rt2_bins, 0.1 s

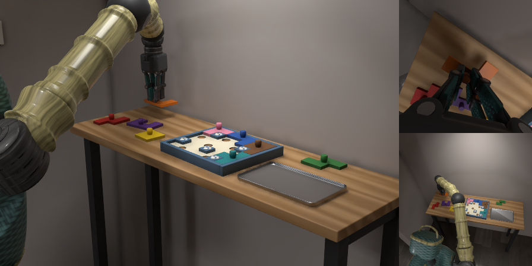R 886 177 82, 2 -1 -100, 16 -99 1, 15. Base. Camera -530 -1276 597, 71 63 -31, 66 -75 -1

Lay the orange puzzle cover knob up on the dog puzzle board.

0 118 111 129 128 128 128 231 128 128 128
